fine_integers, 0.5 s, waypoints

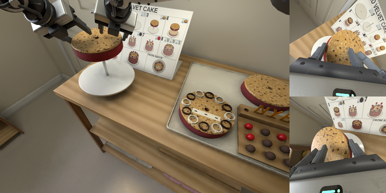R 581 177 234, 59 39 -71, 18 -92 -35, 70. L 555 296 233, 70 -12 -71, 21 -91 36, 70. Base. Camera 119 9 426, 66 8 -74, 11 -99 0
58070,17660,23429,-25803,-749,-9127,6995,55463,29606,23291,26398,4863,10412,7000,0,0,0

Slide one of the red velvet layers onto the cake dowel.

57804,18188,23131,-25590,-798,-9028,6841,55533,28919,23141,26197,4733,10431,6845,-1,-1,2
